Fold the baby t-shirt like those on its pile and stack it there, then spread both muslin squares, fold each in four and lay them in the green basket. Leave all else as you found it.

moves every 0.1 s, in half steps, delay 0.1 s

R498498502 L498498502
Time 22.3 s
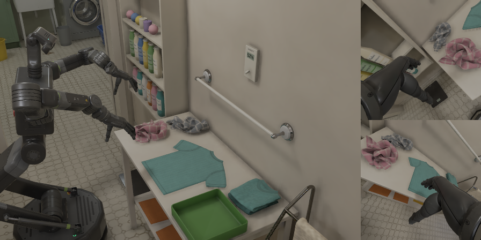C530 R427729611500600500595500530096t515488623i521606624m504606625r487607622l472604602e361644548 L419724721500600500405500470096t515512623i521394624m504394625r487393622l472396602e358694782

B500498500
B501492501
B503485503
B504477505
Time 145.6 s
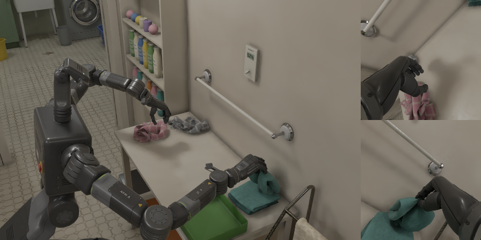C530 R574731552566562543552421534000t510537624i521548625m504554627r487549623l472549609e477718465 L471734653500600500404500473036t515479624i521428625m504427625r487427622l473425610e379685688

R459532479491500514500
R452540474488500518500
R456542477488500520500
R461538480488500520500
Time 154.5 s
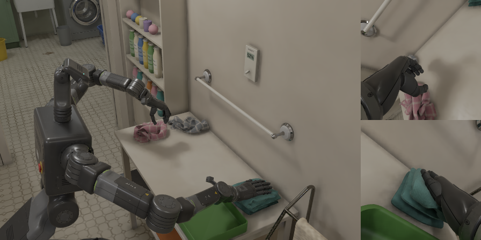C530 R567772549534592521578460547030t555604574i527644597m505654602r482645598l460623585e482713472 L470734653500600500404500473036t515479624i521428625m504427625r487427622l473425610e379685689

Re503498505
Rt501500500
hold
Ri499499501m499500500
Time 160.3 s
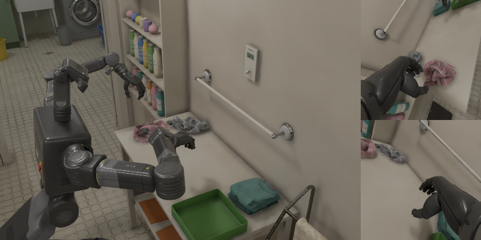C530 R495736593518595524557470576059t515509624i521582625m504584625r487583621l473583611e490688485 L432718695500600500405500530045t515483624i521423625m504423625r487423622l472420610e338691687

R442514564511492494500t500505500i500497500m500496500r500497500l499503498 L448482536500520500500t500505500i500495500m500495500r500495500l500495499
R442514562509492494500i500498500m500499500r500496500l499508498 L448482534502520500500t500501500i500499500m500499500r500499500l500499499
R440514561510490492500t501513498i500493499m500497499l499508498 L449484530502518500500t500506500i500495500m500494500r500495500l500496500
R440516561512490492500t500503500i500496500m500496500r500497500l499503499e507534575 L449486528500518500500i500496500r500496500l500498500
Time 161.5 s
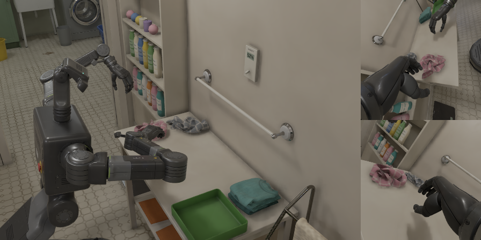C530 R462747631523585547538448577038t515521624i521572625m504575625r488573622l472577609e490708525 L417714705500600500413500549060t514491624i521416625m504416625r487416622l472413609e334691686

R458520553507496497500t500502499i500498500m500499500l500498500e475532562
R458524553507498497500t500498501i500500501e471532561 L499498496
R461524551505498497500t500500501
R461524551505498497500t500505499i500497499m500499500r500499500l500499500
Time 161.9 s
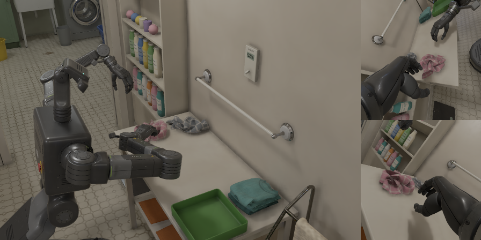C530 R453752643524583551535444575034t515523624i521571626m505573625r488572622l472574609e485714538 L417714705500600500413500549060t514491624i521416625m504416625r487416622l472413609e334691686

R463526550507498497500t500499500i500500499m499497501
R463526550507498497500t500499500
R466526548507498497500i500501501m500498500e456554536
R468526546506498499500e450570524
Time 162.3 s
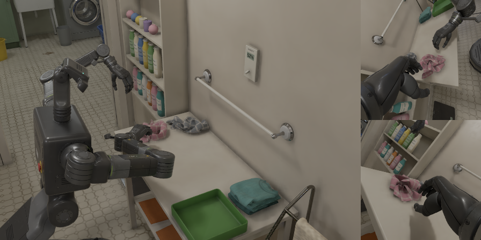C530 R445758656525580555533440573032t515524624i521571625m504571626r488571621l472573609e475725550 L417714705500600500413500549060t514491624i521416625m504416625r487416622l472413609e334691686

R477518530504498499500e461554512
Re480524506
hold
hold
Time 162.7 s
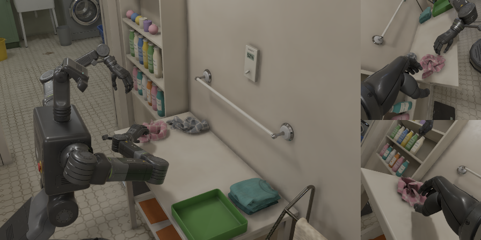C530 R442761660525579556532439572032t515524624i521570626m504570625r488571621l472573609e470731551 L417714705500600500413500549060t514491624i521416625m504416625r487416622l472413609e334691686

hold
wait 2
R501500496 L501496496
hold
R501498496
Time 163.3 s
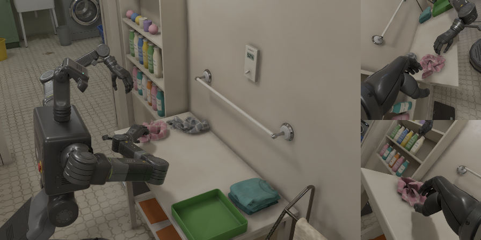C530 R442761660525579556532438572032t515524624i521570626m504570625r488571621l472573609e471732551 L417714705500600500413500549060t514491624i521416625m504416625r487416622l472413609e334691686

hold
hold
hold
R500504500
R499512504e488520500
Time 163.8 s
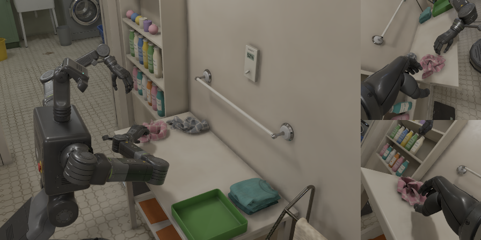C530 R442761660525579556532438572032t515524624i521570626m504570625r488571621l472573609e471732551 L418714705500600500413500549060t514491624i521416625m504416625r487416622l472413609e334691686

R499516506e482528498
R499514504e482528498
R500510502e486522497
R500508500e486522497
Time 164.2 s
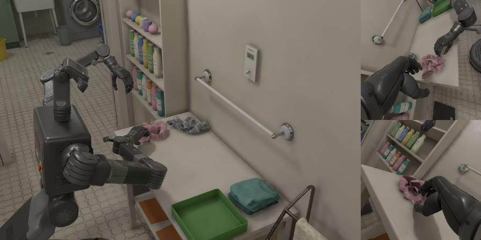C530 R442765661525579556532439572032t515524624i521570626m504570625r488571621l472573609e468737550 L418714705500600500413500549060t514491624i521416625m504416625r487416622l472413609e334691686

R503502505e486518499
R505500507e485514501
R504498509e487512505
R504498511t500499500e487512505
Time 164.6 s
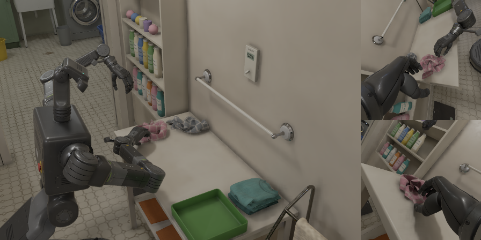C530 R443765663525579556532439572031t515524624i521570626m504570625r488571621l472573609e465740549 L418714705500600500413500549060t514491624i521416625m504416625r487416622l472413609e334691686

R505498513e484512507
R506498511e485510505
R506498511e488506508
R506498509t500502500i500496499m500497500r500497500l500497500
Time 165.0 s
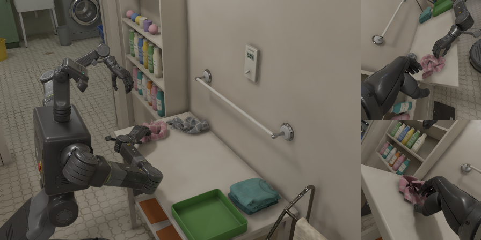C530 R444766665525579556532439572032t515524624i521570626m504570625r488571621l472573609e463742550 L418714705500600500413500549060t514491624i521416625m504416625r487416622l472413609e334691686

R503500505t500504500i500493499m500495500r500495500l500495500
R500500498i500494500m500495500r500495500l500495500
R497500493t500504500i500496500m500495500r500495500l500495500
R497500493t500503500i500496500m500495500r500495500l500495500
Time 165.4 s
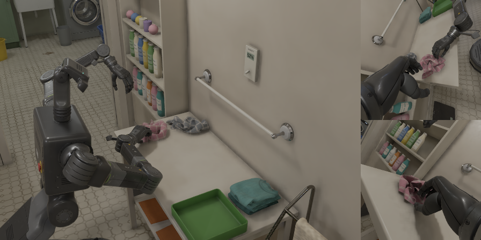C530 R445766666525579556532439572022t515527624i521564625m504565625r488566622l472568609e462742550 L418714705500600500413500549060t514491624i521416625m504416625r487416622l472413609e334691686

R497500493t500503500i500495500m500495500r500495500l500495500
R497500493t500503500m500495500r500495500l500495500
R497502493t500504500i500495500m500495500r500495500l501495500
R497502493t500504500i500495500m500495500r500495500l501495500
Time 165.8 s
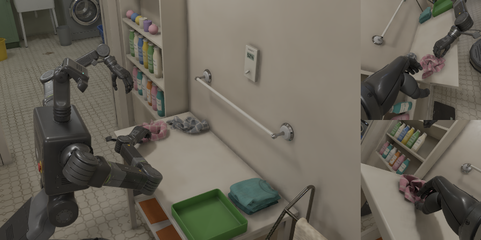C530 R444767665525579556532438572013t515531624i521559625m504559625r488560622l472562609e463743550 L418714705500600500413500549060t514491624i521416625m504416625r487416622l472413609e334691686

R497500493t500504500i500495500m500495500r500495500l500495500
R497500493t499504500i500495500m500495500r500495500l500495500
R497500493t499504500i500495500m500495500r500495500l500495500
R497502493t500504500i500494499m500495500r500495500l500495500
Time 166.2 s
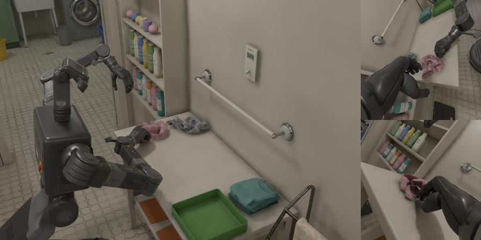C530 R444767664525579556532439572002t515536624i521553626m504552626r488553622l472555609e462744549 L418714705500600500413500549060t514491624i521416625m504416625r487416622l472413609e334691686

Rt500504500m500495499r500495500l500495500
Rt500505500i500496499m500496500r500496500l500496500
Rt500505500
Rt500506500
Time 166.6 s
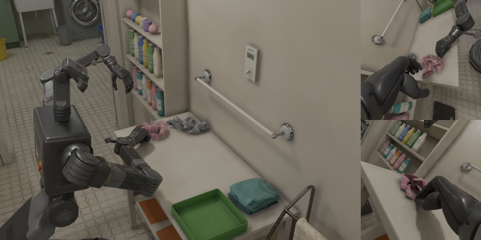C530 R444768664525579556532439572000t515540625i521550625m504548626r488547622l472549609e462744549 L418714705500600500413500549060t514491624i521416625m504416625r487416622l472413609e334691686

Rt500507499m500499499
Ri500498499
Rt502514494i499492497m500495497
Rt503525489i498485494m501492496
Rt504532483i497481491m501490494
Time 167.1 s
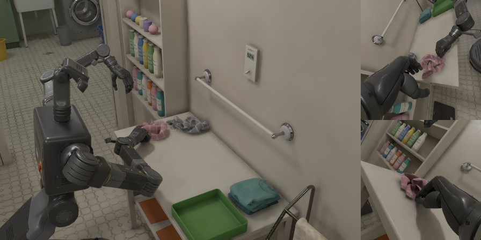C530 R444768664525579556532439572000t514544624i521551626m504547626r488547622l472549609e462744549 L418714705500600500413500549060t514491624i521416625m504416625r487416622l472413609e334691686

R501486496t504530484
R503468495
R508454491
R508448489t504527486i496482492e522474504
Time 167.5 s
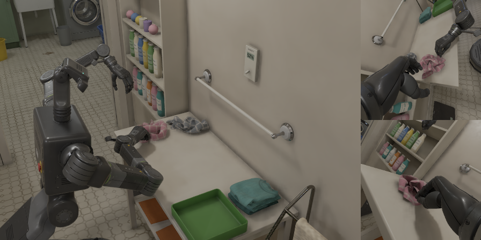C530 R444764664525579556532439572000t514546623i523550625m504547625r488547622l472549609e463743548 L418714705500600500413500549060t514491624i521416625m504416625r487416622l472413609e334691686

R508442489498502502500e523468509
R510436490496504501500t501496501i498500500m500503500r500504500l500504500e518466512
R510432490495506503500t501497501e516464513
R511428488495506503500t501500500i499499499e525446517
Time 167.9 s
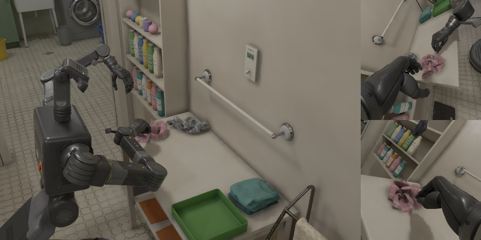C530 R447752662525580554534440573000t514544624i521551626m504549625r488549622l472551609e468738549 L418714705500600500413500549060t514491624i521416625m504416625r487416622l472413609e334691686

R511424486495506503500t502510496i499493497m500498498e534420521
R513420486493506503500t502510497m500498499e538400522
R511436488496506501500t501505498i500495498m500499499e525416517
R504466493t501502499i500497499m501500500
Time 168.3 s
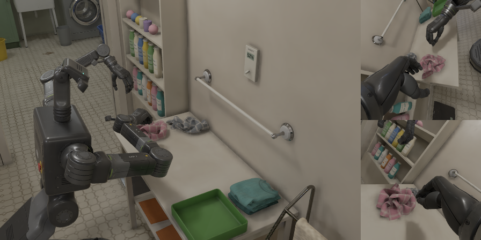C530 R449737659526583550538444573000t514545624i521552626m504550625r488551622l472553609e474722553 L418714705500600500413500549060t514491624i521416625m504416625r487416622l472413609e334691686

Rt501501499m500500499
Rt501502499m500499500
hold
R502498492i500497499m500499500 L504500499500498500500t501498500i500501500m500502500r500501500l500502500
R509502467t500493501i500506501m500508501r499508501l499508502 L526516503500490500500t501495500i500503500m500501500
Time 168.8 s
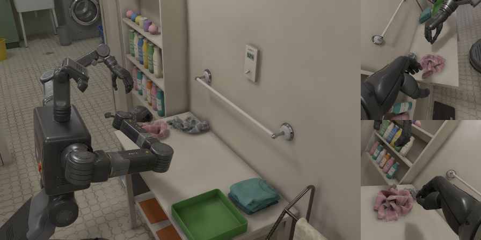C530 R450735659526583549539444573000t514543624i521552626m504550625r488551622l472553609e476717553 L418714705500600500413500549060t514491624i521416625m504416625r487416622l472413609e334691686

R517508438t500477502i502524503m499524503r499521501l498519502 L549534508500482500500t500497500m500502500r500502500
R520510422t500470501i501532501m500530501r500531500l500527500e531510439 L561544511500476500500t500496500r500503500l500502500
R521512421t500473499i499520499m501521499r501521499l501521499e531506437 L561546513502474500500t500491499i500505500m500503500r500504500l500504500
R520512422500502500500i498513498m501512498l501513498e528506436 L555546511502476500500t500498500i500502500m500504500e525496507
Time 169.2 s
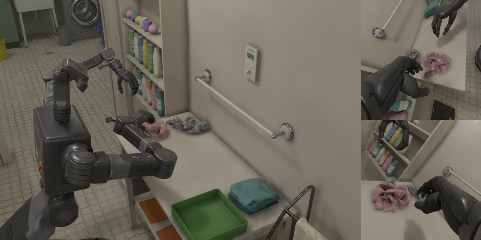C530 R453736649526583550539444573034t514524625i523574629m503571628r487571623l470572611e480719545 L426720707500600500408500539054t515487624i521419625m504417625r487418622l472416609e338691687

R522512423i499505498m500506498r500505499l501507498e522510431 L549546510500476500500t500495500i500504500m500502500r500504500l500503500
R522512425t501498500i500502498m500504499e519510428 L543542509500476498500t500501500i500502500m500501500r500502500
R522514425500500498500r500503500e517508426 L540546506502476498500t500499500i500501500r500502500l500502500
R522514425e514506423 L536546505502480500500t500494500i500503500m500503500
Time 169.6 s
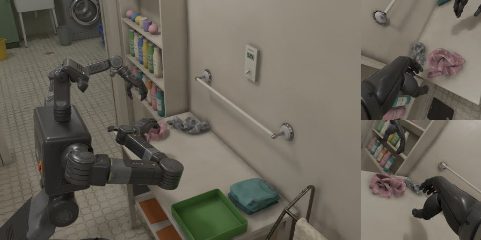C530 R457739633527583550539444573061t515509624i521585626m504584625r487584622l472586609e486721530 L437730709499600499402499522045t515482624i521423625m504420625r487422622l472420609e343690689

R523512427e510504422 L532544505502486502500t500500501i500501500m500504500r500502500l500502500
R525514428500502500500e506502420 L530544504501488504500t500497500i500502500m500501500
R525516430e505500417 L528546504501488504500t500502500m500502500r500502500
R525516430e499498414 L528546504502486502500
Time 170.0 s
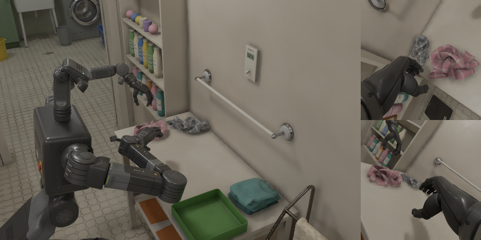C530 R463743616528582550539443572061t515509624i521584625m504584625r487585622l472586609e488722508 L445741711497600500400497509040t515479625i521425625m504423625r487424622l472422609e350691690

R524516432e496496411 L524546503502488502500t500501500m500502500l500501500
R524516432e492492411 L520542504502488502500m500502500r500501500
R525516430e487490407 L518544502501488504500t500499500i500501500r500501500l500502500
R526516432e480488408 L516544501501486504500t500496499i500502500m500501500r500501500
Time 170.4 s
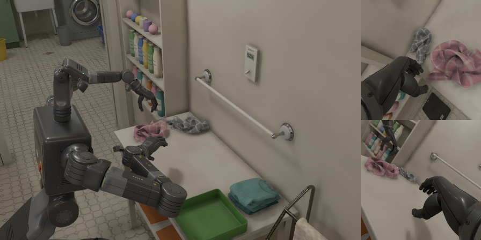C530 R468746604528582550540443572061t515509624i521584625m504584625r487585622l472586609e487721495 L449750712495600500400495501040t515481624i521426625m504425625r487425622l472423609e354693690

R525516438e479486416 L511542498500488502500t500499500i500501500
R514510460 L504526499
L500508498500498500500
R498498498
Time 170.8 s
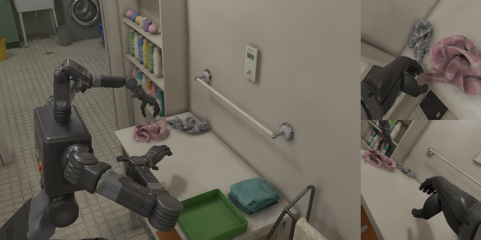C530 R473749592528582550540443572061t515509624i521584625m504584625r487585622l472586609e483719478 L452759712493600499400493493037t515479624i521427625m504426625r487426622l472424609e358694691

hold
hold
L505504497500498512500
L509510498499494526500
